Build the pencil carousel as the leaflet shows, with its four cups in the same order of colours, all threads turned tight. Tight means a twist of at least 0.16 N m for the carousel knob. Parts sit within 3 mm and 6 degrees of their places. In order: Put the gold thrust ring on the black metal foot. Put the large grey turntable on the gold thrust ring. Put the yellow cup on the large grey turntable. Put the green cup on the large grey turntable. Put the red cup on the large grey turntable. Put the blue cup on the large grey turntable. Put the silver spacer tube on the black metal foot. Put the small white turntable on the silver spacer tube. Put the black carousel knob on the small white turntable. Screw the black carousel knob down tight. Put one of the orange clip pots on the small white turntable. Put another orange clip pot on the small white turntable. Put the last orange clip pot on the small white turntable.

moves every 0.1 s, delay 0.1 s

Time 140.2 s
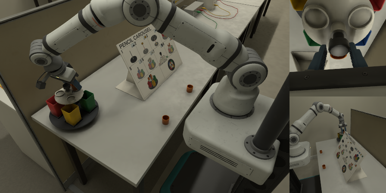C542 R423640424517592536410500543044e497547398

hold
R500490501500500500514
R500478501
R502465502
R507462502500502500500
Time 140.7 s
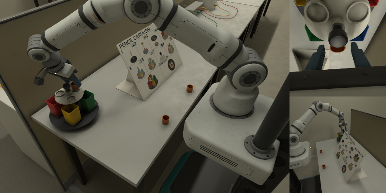C542 R423634424517592536410500543056e498545398

R520468501500507500500
R535481497500512500500
R548494493501516499500
R554503490501518499500
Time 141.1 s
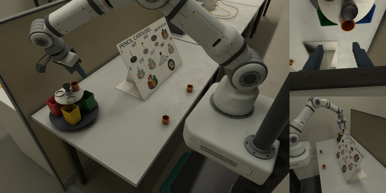C542 R433623424521592534415499553058e505535399

R557510489500519500500
R557514488500519500500
R557516488500519499500
R555518487500519499500
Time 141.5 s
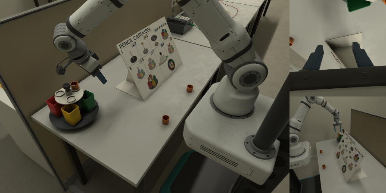C542 R458628419530591527434499575058e517522398

R554519487499519500500
R553521486499519500500
R552523485500518499500
R550525486500517499500
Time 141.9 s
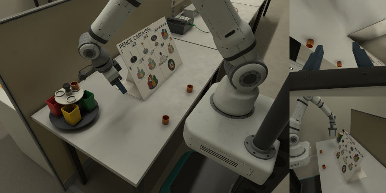C542 R477635414535592519453499588058e523518398

R550526486500515500500
R550525487499514500500
R551525488499513500500
R551524489500512500500
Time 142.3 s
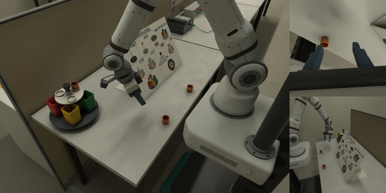C542 R498646408539591511473500596058e527515398

R549522490500510500500
R545520490500508500500
R536516493499506499500
R526511495500504499500
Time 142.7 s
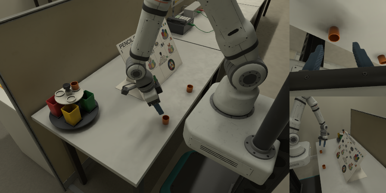C542 R517655404540591506486499599058e528514398

R513505498500502500500
hold
R500500500
hold
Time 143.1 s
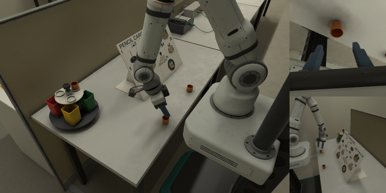C542 R522657404540591505489500599058e527515399

hold
R500510500
R500521500
R500528500
R500528500
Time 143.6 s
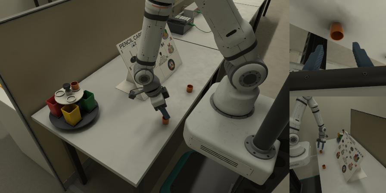C542 R522662404541591505489500599058e521520399

R500525499
R500520499
R500511500
hold
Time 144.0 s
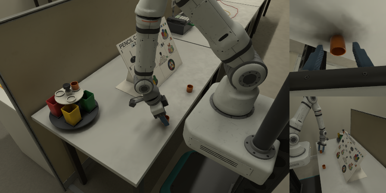C542 R522671403541591505489500599058e514526399

hold
R500500500
hold
R500500500500500500470
hold
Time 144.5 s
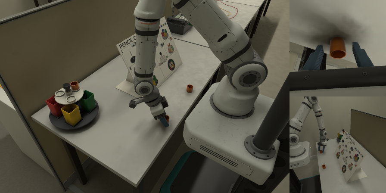C542 R522672403540591505489500599058e513526399

hold
hold
hold
hold
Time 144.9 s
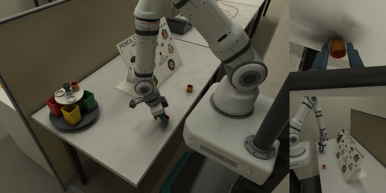C542 R522672403540591505489500599031e513526399

R499495500
R497484500500501500496
R488475499500504500500
R472470499500510500500
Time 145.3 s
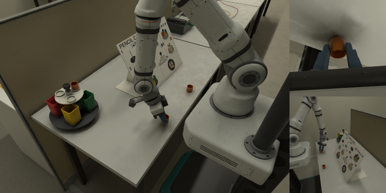C542 R521669403540591505489500599031e515524399

R457471499500514500500
R449472499500517499500
R447474499500518499500
R445475499500519500500
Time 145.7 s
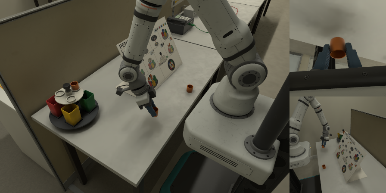C542 R506657403541591498506499600031e521519400

R444477499500519500500
R444478499500519500500
R443480499500519500500
R443482500500519501500
